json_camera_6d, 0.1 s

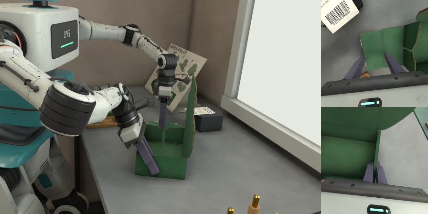R -19 189 938, 42 86 29, -6 35 -94, 9. L 6 68 1262, -8 94 33, -4 32 -95, 72. Base. Camera 536, 8 -93 -35
{"right": {"position": [-0.019, 0.189, 0.938], "rotation": [0.904, -0.382, -0.195, -0.056, 0.346, -0.936], "gripper": 0.009}, "left": {"position": [0.006, 0.068, 1.262], "rotation": [0.996, 0.093, -0.012, -0.042, 0.324, -0.945], "gripper": 0.072}, "base": [0.000, 0.000, 0.000]}

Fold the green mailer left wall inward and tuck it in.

{"right": {"position": [-0.019, 0.195, 0.943], "rotation": [0.904, -0.378, -0.201, -0.059, 0.354, -0.933], "gripper": 0.000}, "left": {"position": [0.007, 0.055, 1.236], "rotation": [0.995, 0.095, -0.015, -0.043, 0.303, -0.952], "gripper": 0.069}, "base": [0.000, 0.000, 0.000]}
